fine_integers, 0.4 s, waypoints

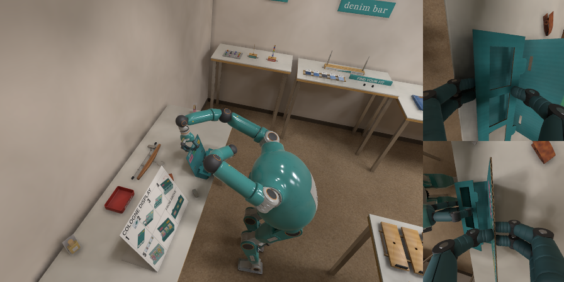R 560 -101 134, -28 1 -96, 96 -4 -28, 0, tips 0 -8 126, 12 8 128, -12 8 128. L 440 -84 34, 56 -4 -83, 83 -6 56, 55, tips 0 36 134, 12 -35 135, -12 -35 135. Base. Camera 247 1063 1307, 12 -73 -67, -98 -21 6
55969,-10063,13424,-21150,-20211,2921,0,0,-758,12610,1152,765,12838,-1151,763,12849,43978,-8407,3379,19462,18045,5588,5455,0,3631,13439,1151,-3540,13540,-1151,-3528,13528,0,0,0

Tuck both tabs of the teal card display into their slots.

53770,-9951,13924,-21445,-20493,2499,0,0,156,12147,1152,-156,12464,-1152,-164,12478,43977,-8409,3357,19466,18054,5581,5582,0,3730,13439,1152,-3569,13544,-1151,-3558,13533,0,7,1
